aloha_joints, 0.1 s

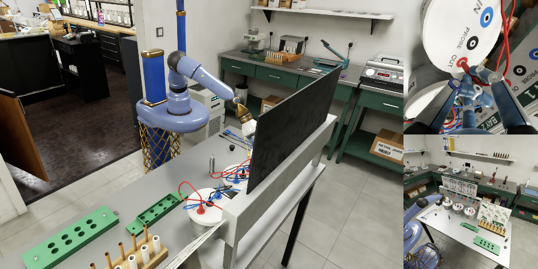R joints -130 -49 -124 96 -76 25 44, 702 -102 159, 65 1 -76, 76 -1 65, 15, tips 0 28 100, 10 -1 148, -8 -4 146. Torso joints 580. Base. Camera 1104 -984 794, -56 65 -51, 75 66 2
[-2.271, -0.851, -2.169, 1.673, -1.319, 0.440, 0.776, 0.11, 0.000, 0.028, 0.100, 0.010, -0.001, 0.148, -0.008, -0.004, 0.146, 0.580, 0.000, 0.000, 0.000]

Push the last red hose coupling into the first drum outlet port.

[-2.280, -0.920, -2.108, 1.582, -1.200, 0.597, 0.601, 0.08, 0.000, 0.028, 0.100, 0.001, -0.005, 0.145, 0.000, -0.008, 0.141, 0.579, 0.000, 0.000, 0.000]
